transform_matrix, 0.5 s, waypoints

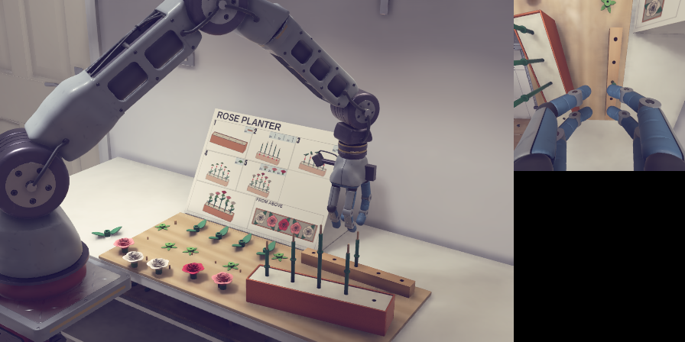R 777 -329 164, -1 0 -100, 100 4 -1, 22, tips 18 -19 147, 18 19 147, -18 19 147, -18 -19 146. Base. Camera -416 -927 802, 76 53 -37, 57 -82 0
matrix: -0.044 0.999 -0.008 0.777 0.999 0.044 -0.002 -0.329 -0.001 -0.008 -1.000 0.164; gripper: 0.022; thumb: 0.018 -0.019 0.147; index: 0.018 0.019 0.147; middle: -0.018 0.019 0.147; ring: -0.018 -0.019 0.146
base: 0.000 0.000 0.000

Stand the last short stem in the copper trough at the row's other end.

matrix: -0.017 1.000 0.000 0.813 1.000 0.017 -0.006 -0.353 -0.006 0.000 -1.000 0.151; thumb: 0.018 -0.020 0.147
